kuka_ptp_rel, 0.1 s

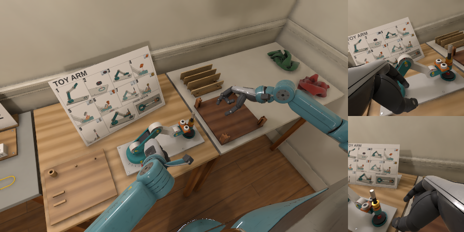R joints 19 44 -20 104 62 -50 35, 496 -209 181, 1 64 -76, 100 -2 0, 28, tips 15 17 125, 15 76 126, 7 43 74. L joints 39 44 -66 124 16 -66 91, 428 94 155, 6 -42 -90, -99 -12 -1, 17, tips 15 -24 124, 15 -69 125, 7 -44 75. Torso joints 382. Base. Camera 181 235 771, 49 -33 -81, -47 -88 7

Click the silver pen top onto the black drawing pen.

END
